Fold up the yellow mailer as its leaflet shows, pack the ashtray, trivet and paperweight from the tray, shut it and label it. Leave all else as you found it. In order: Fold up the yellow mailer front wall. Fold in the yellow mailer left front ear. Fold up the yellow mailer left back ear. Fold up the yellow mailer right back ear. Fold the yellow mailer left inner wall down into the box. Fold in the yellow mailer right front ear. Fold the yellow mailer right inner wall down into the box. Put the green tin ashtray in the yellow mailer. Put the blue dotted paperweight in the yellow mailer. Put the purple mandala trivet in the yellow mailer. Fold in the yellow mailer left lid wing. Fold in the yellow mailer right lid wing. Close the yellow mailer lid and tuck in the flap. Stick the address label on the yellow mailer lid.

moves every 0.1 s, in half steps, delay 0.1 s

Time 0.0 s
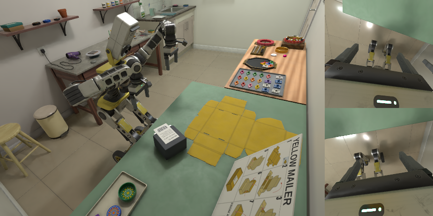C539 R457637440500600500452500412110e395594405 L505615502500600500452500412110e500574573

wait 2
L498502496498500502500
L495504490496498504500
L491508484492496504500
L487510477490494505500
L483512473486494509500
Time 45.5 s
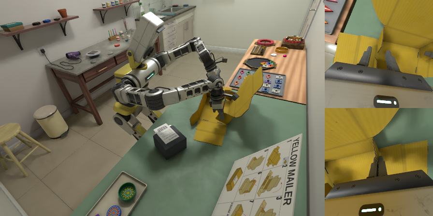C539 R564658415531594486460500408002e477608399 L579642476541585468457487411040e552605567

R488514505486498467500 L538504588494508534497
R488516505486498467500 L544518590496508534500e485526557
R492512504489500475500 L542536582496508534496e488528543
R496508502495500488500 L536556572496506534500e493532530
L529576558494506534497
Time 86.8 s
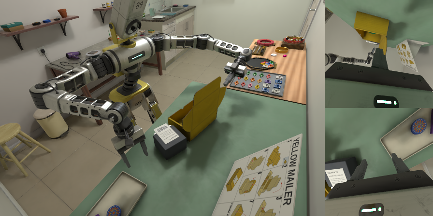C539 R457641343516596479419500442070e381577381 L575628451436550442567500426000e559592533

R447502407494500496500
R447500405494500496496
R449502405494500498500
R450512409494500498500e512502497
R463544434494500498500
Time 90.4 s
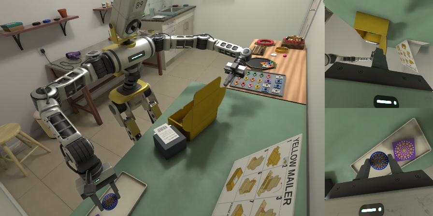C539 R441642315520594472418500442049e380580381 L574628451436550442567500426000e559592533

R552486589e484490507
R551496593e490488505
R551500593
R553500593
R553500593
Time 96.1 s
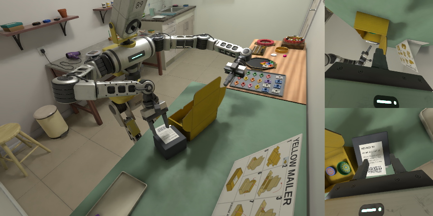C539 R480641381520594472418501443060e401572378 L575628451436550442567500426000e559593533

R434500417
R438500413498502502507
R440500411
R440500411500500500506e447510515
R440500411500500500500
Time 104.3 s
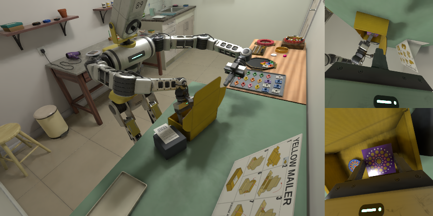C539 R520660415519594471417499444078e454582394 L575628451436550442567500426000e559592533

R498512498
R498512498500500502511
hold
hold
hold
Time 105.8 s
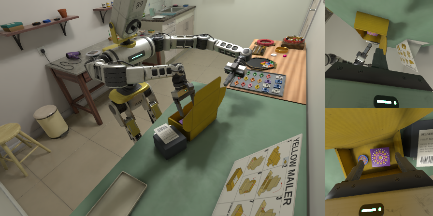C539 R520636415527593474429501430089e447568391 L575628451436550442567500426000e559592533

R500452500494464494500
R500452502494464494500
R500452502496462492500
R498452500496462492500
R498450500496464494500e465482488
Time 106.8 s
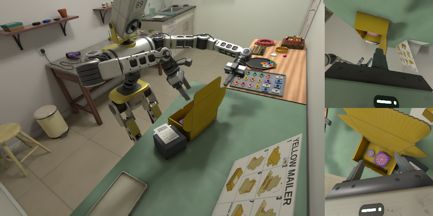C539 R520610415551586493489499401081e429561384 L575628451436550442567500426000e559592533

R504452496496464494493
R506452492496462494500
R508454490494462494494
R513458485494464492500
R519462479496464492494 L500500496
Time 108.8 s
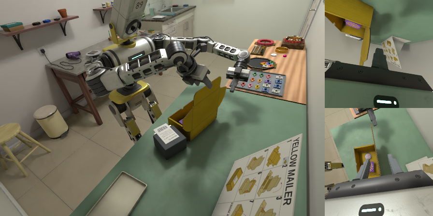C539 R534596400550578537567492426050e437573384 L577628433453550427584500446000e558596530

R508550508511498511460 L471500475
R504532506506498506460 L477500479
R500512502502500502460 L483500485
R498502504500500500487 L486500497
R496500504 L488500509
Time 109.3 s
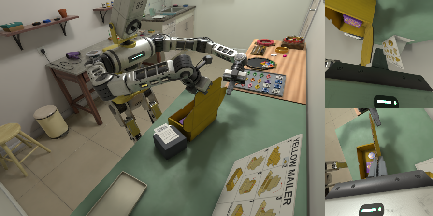C539 R535604402546579542567500426002e439576385 L571628428453550427584500446000e558596529

R496500506 L491500512500502500500
R496500506 L492500510500508500512
L487500511500522500500
L481500515500532500529
L471498511500532500500
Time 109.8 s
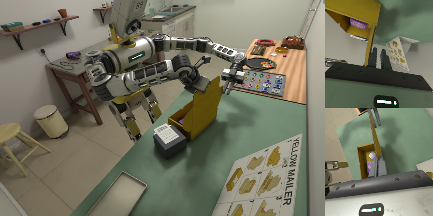C539 R534603403545579543569500427002e439577385 L568628432444550434576500435035e558597527

L462498504500526500517
L452500492500516500500
L445502481e500494504
L445502469
L450502461500500500496
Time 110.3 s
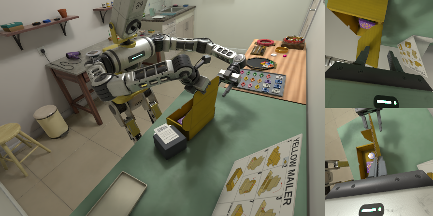C539 R533604403545579543569501427002e439577385 L556628429436550442567500426052e558596525

L462502464
R502500502500502500500 L479500473500500500480
L495500482
L503500486500500500480
L509500488
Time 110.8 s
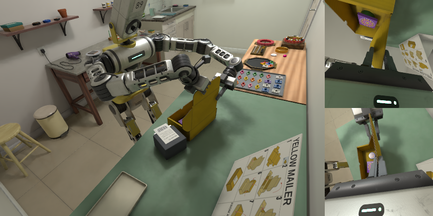C539 R533603403545579542568501426002e438576384 L552628423436550442567500426014e558597521

L504500490500500500495
hold
hold
hold
R502500500500502500538
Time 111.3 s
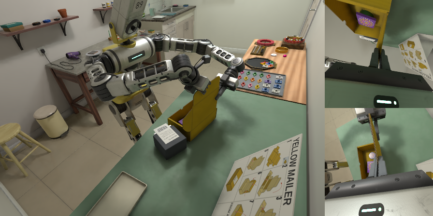C539 R533603403545579542568500427002e439576385 L552628421436550442567500425005e557597518

hold
hold
hold
R485498485
R458490460
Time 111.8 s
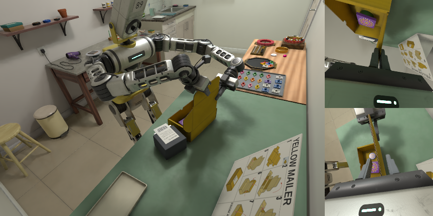C539 R533603402545579542567500426040e438576384 L552628421436550442567500426005e557597519

R437486441502504500500e443498475
R433484439504508500500e433492477
R441490441506514502500
R451498443510522504500
R465512444514528507500
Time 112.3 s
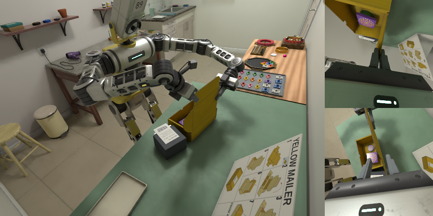C539 R517601386549577540559504419040e422576379 L553628421436550442567500426005e557597519

R477524445514530507500
R486536451514530507500
R494550464514530507500
R501562480514530507469
R504566496512530505500e482522495
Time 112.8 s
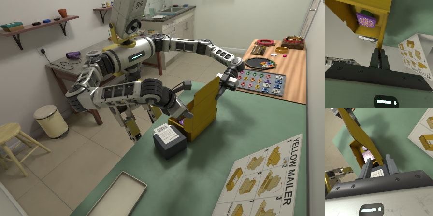C539 R513611375555576536534519408034e415582377 L553628421436550442567500426005e557597519

R506566506512528505466e480522497
R505566510514530505500e484518497
R495554524517524511500e486518499
R476524545521512519500e490502498
R467506564519502519500 L500500502498500500500
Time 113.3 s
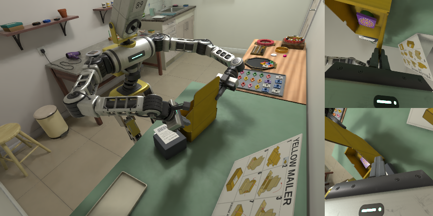C539 R512625381556576534511534407000e411586377 L552628421436550442567500426005e557597519

R474502581 L498500502496498498500
R492502582504498502500 L496500504490496494500
R510504571 L494500508485496487500
R513510555 L492502510481494483500
R500514538 L487504513475494479500
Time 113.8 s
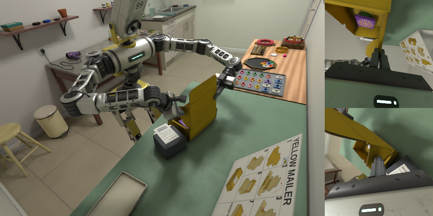C539 R511627399552576538509539408000e410586377 L551628424439550438565487425005e558598525

R487516525 L483506517471496477500
R483518519 L481508517471498475500e495508560
R485522519 L481510517471500475500e493508554
R485524517 L481512517471500475500e492512550
R487524515 L481514517471500475500
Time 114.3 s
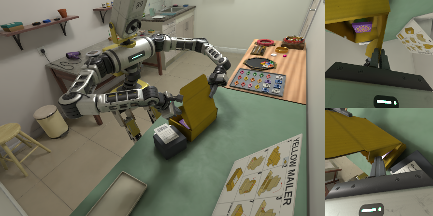C539 R507632404552576538510539409000e406588376 L546630428452545425560454434005e557600540

R489522513 L481516517471500477500
R491522512 L483518515471502477500
R494522508 L485518513473502477500
R496516504 L488514509481502483500
L492508506
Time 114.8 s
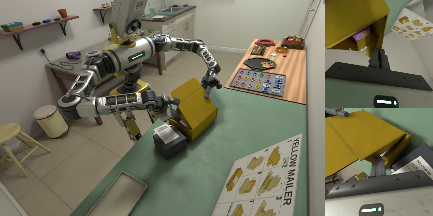C539 R504638407552576538510539409000e404589377 L543634432461536415549430448005e554605549

L496504502498504498500
hold
hold
R502500500
R490482492502506502500e488484499 L494506502496502496500
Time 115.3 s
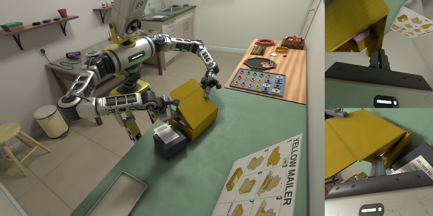C539 R504638407552576538510539409000e404590377 L543634432461534414547428450005e553606550

R469452478504514506500e464468500 L490512505491502490500
R457426480506522508500 L490516507485502483500
R456418496507524510500 L492518508483502481500
R473428525509524512500 L496514506487500487500
R495446560507522512500 L500508504
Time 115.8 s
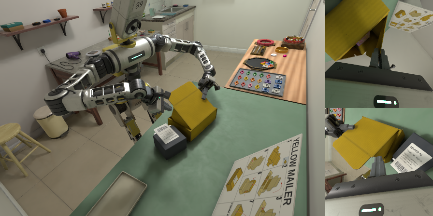C539 R495621406552578533490545411000e395581377 L540637434465529411536416459005e550610554

R522466579507522510500 L502504502498500500500
R544484580507524510500e572464500
R558498577509524510500e594460507
R566502575509522510500e601464513
R566504573507524510500e603474519
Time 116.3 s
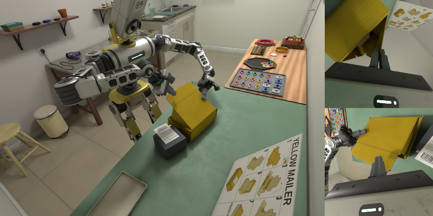C539 R507617427551581528467548419000e415571378 L540638434465528411536416460005e550611554

R567506571507524510500e605478529
R569508572507524510500e602478537
R569510570507524510500e600482545
R549522557506518508500e576494538
R512542539e537508518
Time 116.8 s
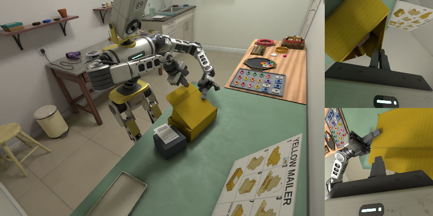C539 R524620445548585523447548430000e441567388 L541638434465528411536416460005e550611554

R487560525502502500500
R479570519
R490572507
R506568492
R519558473 L504494496
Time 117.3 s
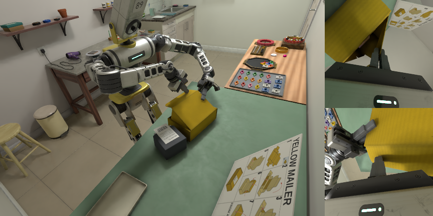C539 R523635448549584523447550431000e443574388 L540639435465529411533415460005e550611554

R526546461e504524498 L502494496500498506500
R520540463 L498498500494500502500
R507532478 L492506506486502491500
R496530492 L490514507481502485500
R494522500 L488520507479504483500
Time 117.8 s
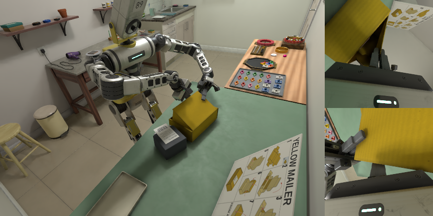C539 R526644442548585523446549431000e444579387 L540640435468524408528410467005e548615556

R494516502 L492518508485504485500
R498506500 L494512506492502492500
R500500496
hold
hold
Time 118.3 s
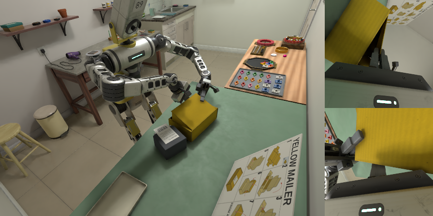C539 R525646443547585523446549431000e444580387 L540642435469519407521406473005e545619557

hold
R492476504496502504500
R483454511494504510500
R484442505491504512500
R489442489491504512500e498450508
R493448474491504512500
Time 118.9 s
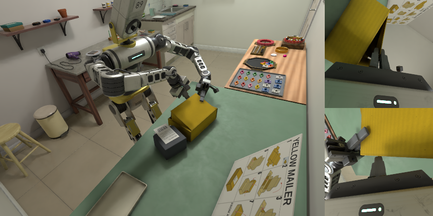C539 R522637444542589518441542431000e445572389 L539642436469520407521406473005e545619557

R498456462491504514500
R502478450493504514500
R505502444493504514500
R505526446491504514500
R504536454491502514500 L500500500498500502511
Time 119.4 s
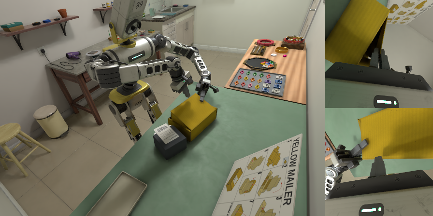C539 R522631432531594510434529431000e444569389 L539642436469520407521406473005e545619557

R503526474
L504498500
L519496515
R500500500 L536496534
L554500551e482500533
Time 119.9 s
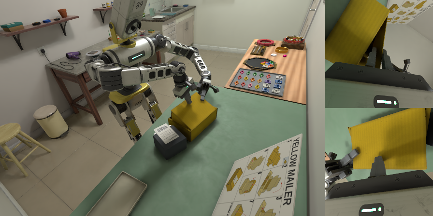C539 R522636428527596508433525430000e445570389 L542642438468519407522406474016e544619559

R498504500 L559498557e478506533
R496516504 L546494546e483504523
R494530508 L529486529e493496516
R492538510 L521482519e500490510
R492540510 L521482517e500492510
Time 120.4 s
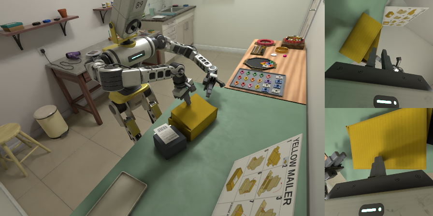C539 R521640429527596507433525430000e445572389 L553640449468518407522406474016e541618565

R492538510 L521480519e496498508
R494534508 L519482519e496496510
R496528506 L519482519
R496522504 L517484517
R498512502 L511488511
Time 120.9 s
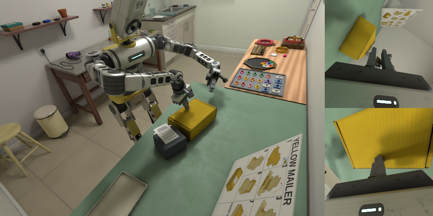C539 R520648431527596507433524430000e446576389 L559635454468519407522406474016e541616568

hold
hold
hold
R500472500e498480502
R500440500e492462502
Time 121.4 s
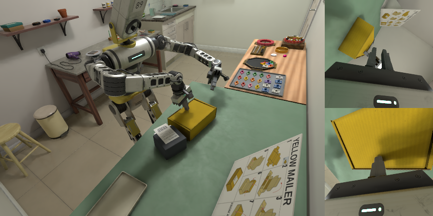C539 R519647431527596508433524430000e446575389 L560634455468518407522406474016e541616568

R500420500500502500500
R500426500
R500452500
hold
hold
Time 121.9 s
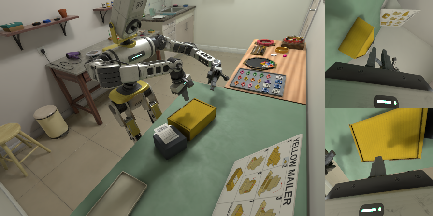C539 R519633431527596507432524431000e444567389 L560634455468518407522406474016e541616568

hold
B495500500
B484500500
B468500500
B455500500
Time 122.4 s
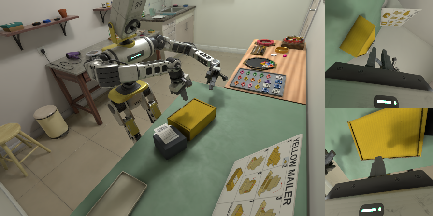C539 R515633435527596508432524431000e440567394 L555634459468519407522406474016e536616573

B448500500
B449500500
B458500500
B473500500
B489500500
